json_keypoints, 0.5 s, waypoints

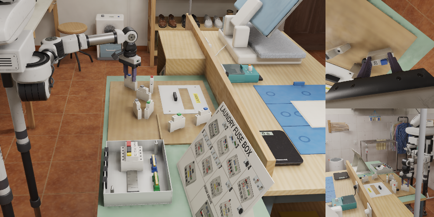R 591 490 72, 1 1 -100, -68 73 0, 44. Base. Camera 555 -1221 881, 11 86 -50, 99 -10 4
{"arm": {"points": [590.4, 488.6, 192.1, 613.1, 466.5, 71.9, 569.1, 513.4, 72.2]}, "base": [0.0, 0.0, 0.000]}

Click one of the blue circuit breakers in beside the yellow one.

{"arm": {"points": [589.8, 487.6, 242.1, 609.5, 469.1, 122.1, 572.2, 508.3, 122.1]}, "base": [-0.5, 0.3, 0.000]}
